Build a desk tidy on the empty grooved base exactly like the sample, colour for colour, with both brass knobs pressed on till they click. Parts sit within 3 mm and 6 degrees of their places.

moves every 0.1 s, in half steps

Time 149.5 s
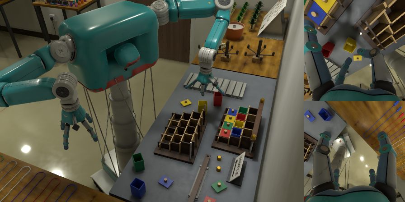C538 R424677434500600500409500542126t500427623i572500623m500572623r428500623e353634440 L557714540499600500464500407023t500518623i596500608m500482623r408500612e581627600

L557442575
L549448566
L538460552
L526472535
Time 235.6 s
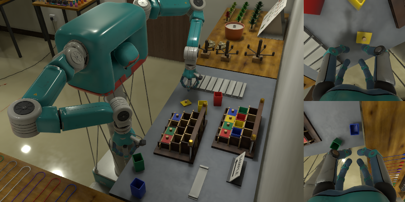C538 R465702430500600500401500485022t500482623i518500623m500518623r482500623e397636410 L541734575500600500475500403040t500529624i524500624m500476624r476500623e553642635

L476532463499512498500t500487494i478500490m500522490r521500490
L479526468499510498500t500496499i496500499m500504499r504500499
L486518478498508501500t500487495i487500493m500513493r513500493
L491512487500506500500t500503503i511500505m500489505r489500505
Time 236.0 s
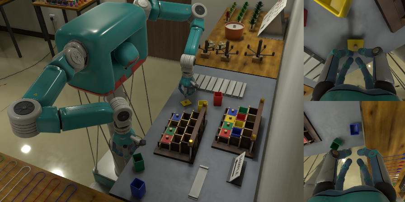C538 R465702430500600500401500485022t500482623i518500623m500518623r482500623e397636410 L537741568500600500468500405018t500519621i512500620m500488619r488500619e554649627

L496504493t500502502
Li511500505m500489505
hold
hold
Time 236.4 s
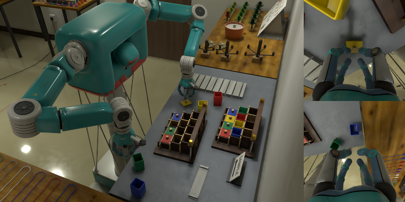C538 R465702430500600500401500485022t500482623i518500623m500518623r482500623e397636410 L537742567500600500466500406029t500521623i521500623m500479623r479500623e554650626

Li501500500
L498500501
L497506502
L496516505498498501500
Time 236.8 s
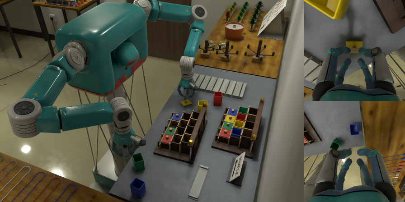C538 R465702430500600500401500485022t500482623i518500623m500518623r482500623e397636410 L537742567500600500466500406029t500522623i521500623m500479623r478500623e553650626

L496526505
L496534505500498500500
L497534502500498500500
L498528501
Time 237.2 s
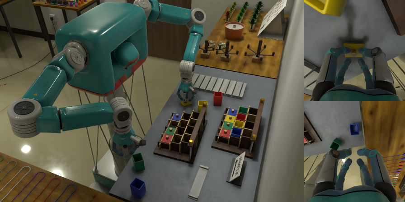C538 R465702430500600500401500485022t500482623i518500623m500518623r482500623e397636410 L536750568500600500468500405029t500522623i521500623m500479623r478500623e552655626

L498520501
L498510501
L499504503
hold
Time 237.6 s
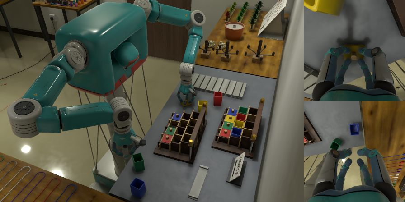C538 R465702430500600500401500485022t500482623i518500623m500518623r482500623e397636410 L536753568500600500468500405029t500522623i521500623m500479623r478500623e552657625

L498498501
Lt500496500i495500500m500504500r505500500
Lt500495500m500505500
Li495500500m500505500r506500500
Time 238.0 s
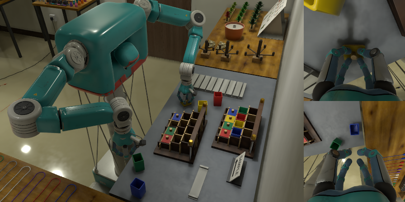C538 R465702430500600500401500485022t500482623i518500623m500518623r482500623e397636410 L536753568500600500468500405023t500518623i518500623m500482623r482500624e552657625

Lt500495500i494500500m500506500r506500500
Lt500495500i494500500m500506500r506500500
Li494500500m500506500r506500500
Lt500495500i494500499m500506499r506500499
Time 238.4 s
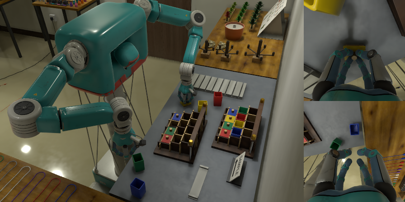C538 R465702430500600500401500485022t500482623i518500623m500518623r482500623e397636410 L536753568500600500468499405013t500513623i513500624m500487624r487500624e552657625

Lt500495500r507500499
Lt500494497i490500495m500510495r510500495
Lt500483488i473500481m500527481r527500481
Lt500474478i462500465m500538465r538500464
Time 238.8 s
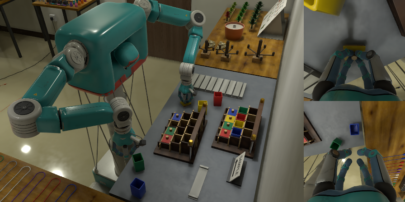C538 R465702430500600500401500485022t500482623i518500623m500518623r482500623e397636410 L536753568500600500468500405008t500511622i511500623m500489623r490500623e552657625

Lt500472476i460500460m500540460r539500459
Li461500461m500539461r539500460
Lt500474478r538500461
hold
